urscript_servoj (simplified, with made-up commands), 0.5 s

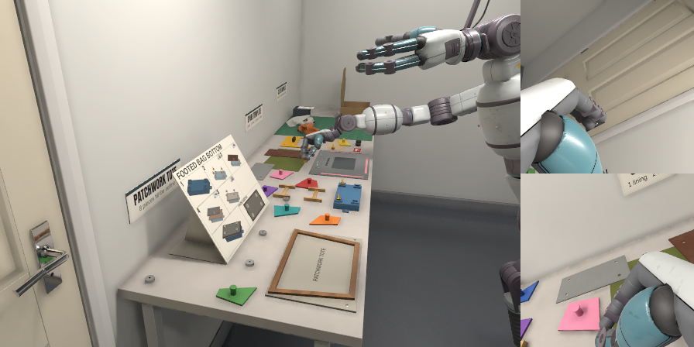R joints 62 51 -40 69 78 -30 49, 911 -458 75, 38 69 -61, 83 -54 -10, 0, tips 21 48 154, 25 69 155, 9 55 87. L joints 69 23 2 114 11 -81 107, 839 366 588, 89 -45 -9, -43 -88 19, 119, tips 21 14 152, 30 -130 154, 6 -130 154. Torso joints 484. Base. Camera 1038 1205 636, 5 -93 -36, -100 -5 -1
right: servoj([1.0788, 0.8895, -0.6974, 1.1982, 1.3600, -0.5236, 0.8492])
right: rq_move(255)
right: set_thumb([0.021, 0.048, 0.154])
right: set_index([0.025, 0.069, 0.155])
right: set_middle([0.009, 0.055, 0.087])
left: servoj([1.1963, 0.4101, 0.0388, 1.9839, 0.1987, -1.4178, 1.8654])
left: rq_move(0)
left: set_thumb([0.021, 0.014, 0.152])
left: set_index([0.030, -0.130, 0.154])
left: set_middle([0.006, -0.130, 0.154])
set_torso([0.484])
set_base([0.000, 0.000, 0.0000])

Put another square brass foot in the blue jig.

right: servoj([0.9487, 0.9255, -0.6564, 1.5503, 0.8910, -0.5818, 1.3841])
right: rq_move(254)
right: set_thumb([0.022, 0.051, 0.154])
right: set_index([0.025, 0.066, 0.154])
right: set_middle([0.009, 0.054, 0.087])
left: servoj([1.1962, 0.4099, 0.0384, 1.9830, 0.1984, -1.4171, 1.8653])
left: set_thumb([0.021, 0.013, 0.152])
